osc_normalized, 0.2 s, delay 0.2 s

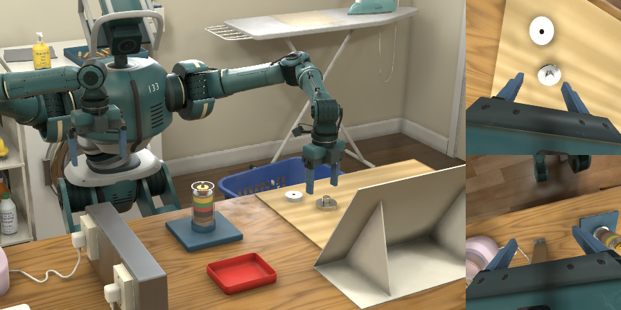R 375 -181 207, 0 0 -100, 0 100 0, 110. L 522 377 76, 0 0 -100, -17 99 0, 76. Base. Camera 2027 -637 902, -83 41 -38, 45 89 0

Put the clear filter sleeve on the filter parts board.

[0.000, 0.000, 0.000, 0.000, 0.000, 0.000, -1.00, -0.013, -0.250, 0.103, 0.000, 0.000, -0.208, -0.38, 0.000, 0.000, 0.000]
